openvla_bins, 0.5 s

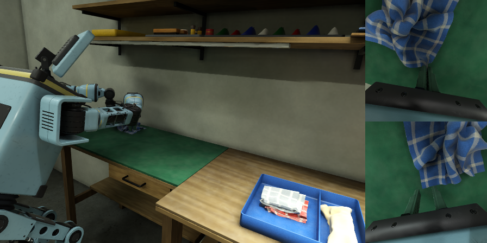R -331 49 1549, -7 95 30, 50 -23 84, 30. L -489 11 1634, 0 95 31, -38 28 -88, 2. Base. Camera 513, 5 -96 -27

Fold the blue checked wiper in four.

128 143 133 128 134 126 69 128 128 128 128 128 128 4 128 128 128
